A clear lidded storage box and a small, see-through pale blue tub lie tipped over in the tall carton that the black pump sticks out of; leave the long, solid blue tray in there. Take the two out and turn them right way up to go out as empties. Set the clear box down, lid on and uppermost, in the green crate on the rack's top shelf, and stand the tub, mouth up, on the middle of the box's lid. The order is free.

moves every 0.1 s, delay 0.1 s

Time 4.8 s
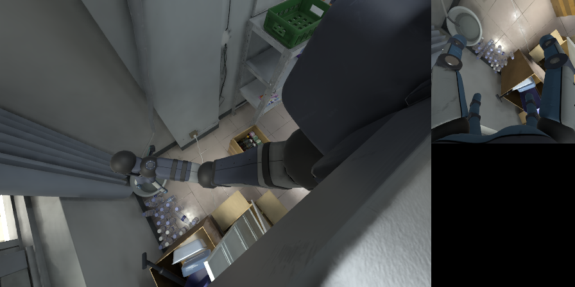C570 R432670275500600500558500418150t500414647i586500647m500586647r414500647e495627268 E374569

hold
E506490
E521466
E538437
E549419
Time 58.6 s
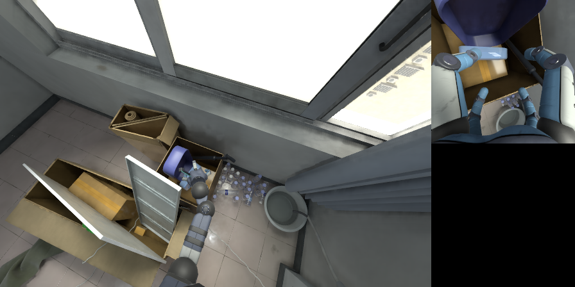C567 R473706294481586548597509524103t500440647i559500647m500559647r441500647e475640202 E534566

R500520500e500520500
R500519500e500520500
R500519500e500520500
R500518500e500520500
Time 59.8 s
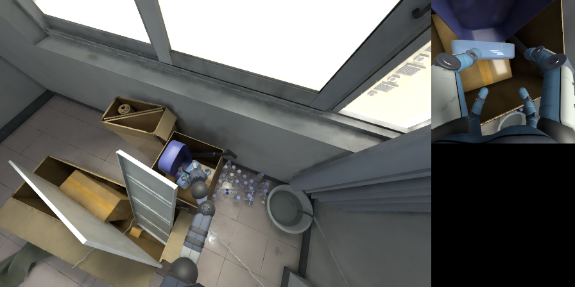C567 R473704294481586548597508524103t500440647i559500647m500559647r441500647e475641202 E534566

R482524511496500501500
R478528514496499501500
R480527512496499501500
R483525510496500500500
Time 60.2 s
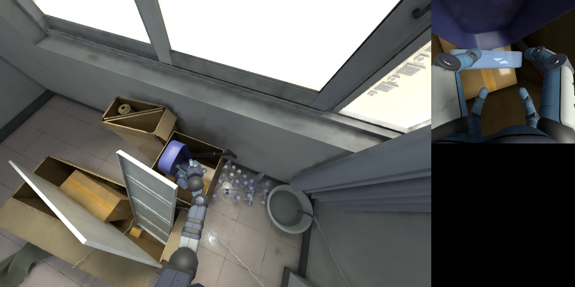C567 R465714299479588543596511524103t500440647i559500647m500559647r441500647e475640208 E534566

R487523508497500500500
R492520504497500500500
R497518502496501500500
R498517501496501499500
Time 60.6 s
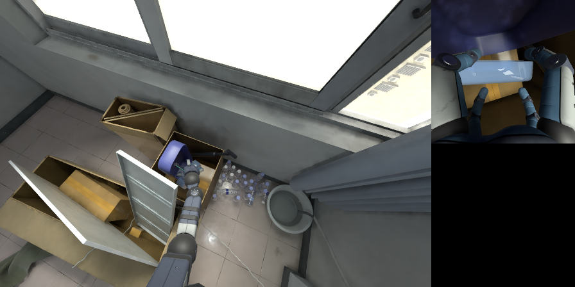C567 R460724301479590538597513523103t500440647i559500647m500559647r441500647e474637218 E534566

R498516501497500499500
R498517500497500499500
R498516501497501499500
R499509501498501500500
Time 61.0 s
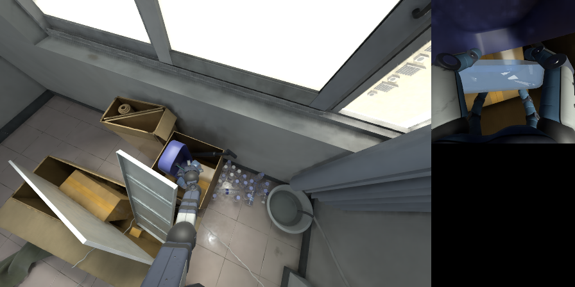C567 R459732302481592533597512522103t500440647i559500647m500559647r441500647e474634227 E534566

R500502500499500500500
hold
hold
R503501498499500500500t500501499i499500499m500498500r501500499
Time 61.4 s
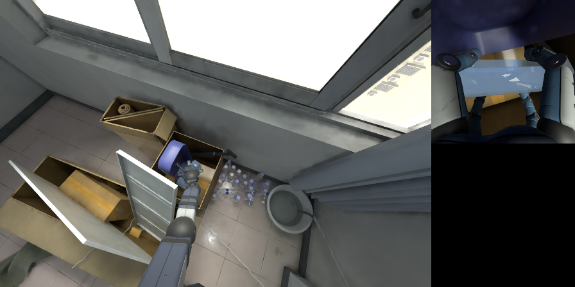C567 R459733302481593532597513521103t500440647i559500647m500559647r441500647e473632231 E534566

R506501496499500499500t500505499i496500499m500495500r504500499
R507501496i495500500r504500500
R506502495499500499500t500504500i495500500m500495500r505500500
R506501495499501498500t500505500i495500500m500495500r505500500
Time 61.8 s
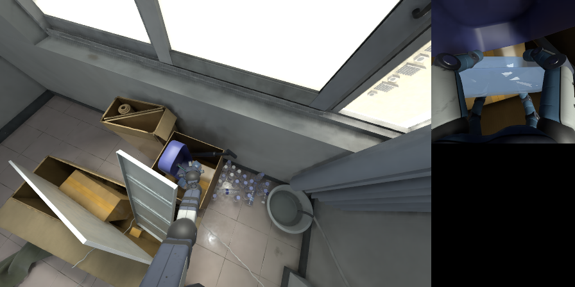C567 R461733300482593531597512521095t500444646i556500646m500555647r444500646e474633230 E534566

R506501495499501498500t500505500i495500500m500495500r505500500
R506502494498500498500t500505500i495500500m500495500r505500500
R507501496498500498500t500505500i495500500m500495500r505500500
R506502496498501498500t500505500i495500500m500495500r505500500
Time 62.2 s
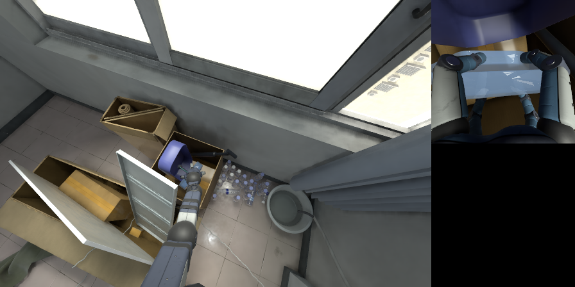C567 R465734298485595529597510520083t500450646i549500646m500550647r450500646e474634227 E534566

R506502494498501497500t500505500i495500500m500495500r505500500
R506502495498500497500t500504500i495500500m500495500r505500500
R506502496498500497500t500504500i495500500m500501500r505500500
R506502496498501497500t500504500i495500500r505500500
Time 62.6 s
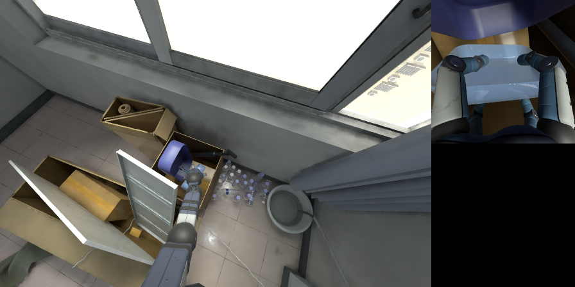C567 R467735296488596526598507519073t500456646i545500646m500545647r455500646e474634226 E534566

R505502496498501497500t500504500i495500500r505500500
R505502496498500497500t500504500i495500500r505500500
R505502497499500498500t500504500i495500500r505500500
R505503497499501498500t500504500i495500500r505500500
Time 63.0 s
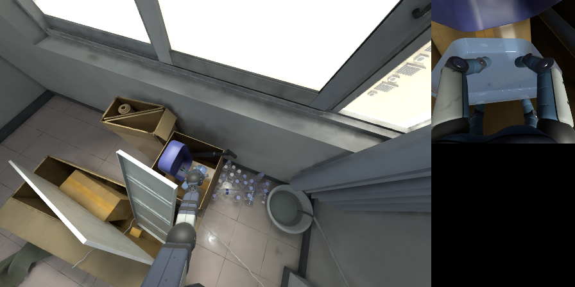C567 R470736294493597523598503518070t500461646i538500646m500547647r461500647e473634226 E534566

R504503497498501497500t500504500i495500500r505500500
R503502499498500497500t500504500i495500500r505500500
R503502498498500498500t500504500i495500500r505500500
R503503497t500504500i495500500r505500500
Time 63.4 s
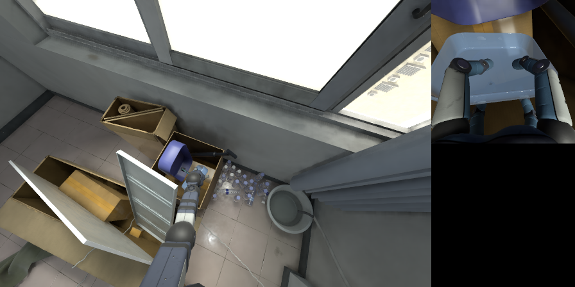C567 R472737293497598521598500518065t500466646i533500646m500547647r466500647e473634227 E534566

R503502499500500499500t500504500i495500500r505500500
R503501499500500499500t500504500i495500500r505500500
R502501498t500504500i495500500r505500500
R502501498t500504500i495500500r506500500
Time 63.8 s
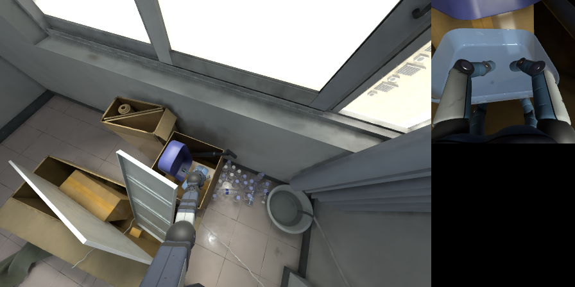C567 R473738292498598520598499518060t500471646i527500647m500547647r471500647e473633228 E534566

R502501499499501499500t500504500i495500500r506500500
R502500499t500504500i495500500r506500499
R501499500t500504500i495500500r506500499
R503494500502500499500t500504501i495500500r506500500
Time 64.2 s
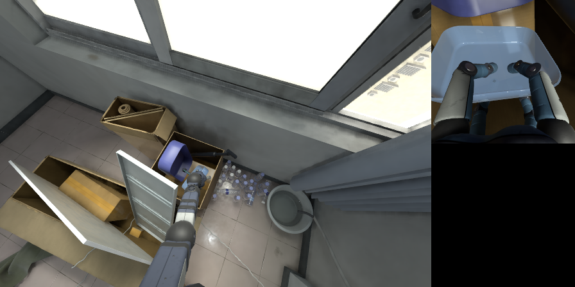C567 R474738291499598520599498517055t500476646i521500647m500547647r477500647e473633228 E534566

R505488501504499498500t500504500i495500500
R506481501505499497500t500505500i495500500r505500500
R508474504507500497500t500505500i499500500r501499499
R508471504508500497500t500502499i496500498m500496499r506499497
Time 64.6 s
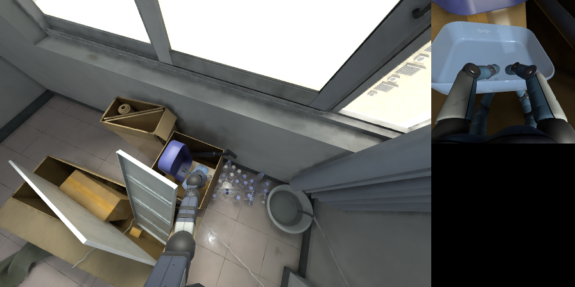C567 R476731292502597526598493517050t500481647i516500647m500547647r481501648e473637220 E534566

R509471503508499497500t500504497i491500495m500489498r511499494
R509471504508499497500t500507495i486500492m500483496r517499491
R510472504508500497500t500507496m499488498
R506483502505500498500t500506497i490501495m500491498r513499494
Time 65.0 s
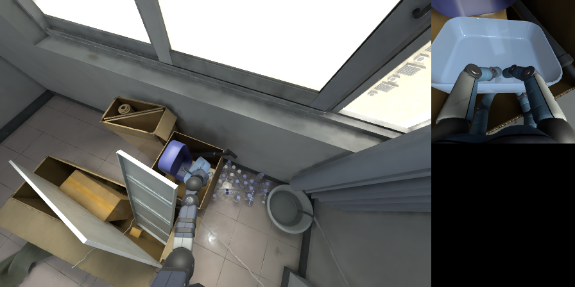C567 R480718294506593537598487517031t500487643i509499643m500535644r487501644e472640208 E534566

Rt500503499i492502496
Rt500502500r513497494
Rm500499500r513496493
hold
R500498500
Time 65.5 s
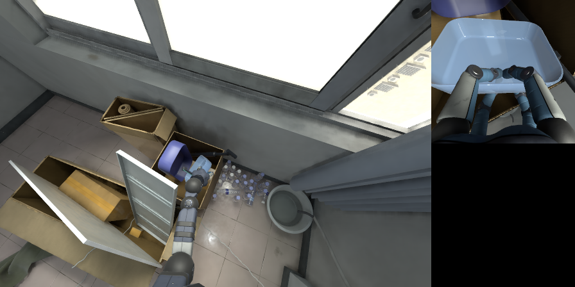C567 R481715294507591540597485517024t500489643i508499643m500529643r488503645e472640205 E534566

R501494500i492502496e500494500
R501490500r513495493e500489500
R500486500e500485501
R500483500i492503496e500482500
